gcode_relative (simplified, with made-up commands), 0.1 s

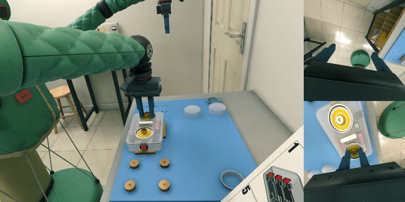R 663 -163 70, 0 0 -100, -98 18 0, 26. L 762 339 258, 0 0 -100, 0 -100 0, 110. Base. Camera 738 -693 402, -9 87 -48, 99 4 -11

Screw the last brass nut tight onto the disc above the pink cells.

T1 G91 G1 X0.6 Y0.7 Z4.9 A0.1 B0.2 C0.0 S60.7
